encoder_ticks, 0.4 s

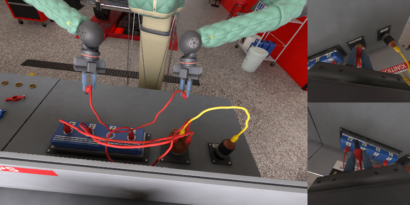R joints 78 31 -97 101 51 -72 35, 823 -35 204, 43 0 -90, -63 72 -29, 22. L joints 77 63 -100 120 48 -74 47, 703 360 207, 38 19 -91, 28 91 30, 16. Torso joints 883. Base. Camera 1222 322 642, -68 -13 -72, -28 96 10
2932,2403,939,3202,2629,1231,2441,22,2927,2770,909,3410,2588,1207,2578,16,883,0,0,2048

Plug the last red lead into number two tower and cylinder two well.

2887,2343,988,3143,2517,1287,2615,0,2902,2753,938,3373,2486,1274,2754,0,884,0,0,2048
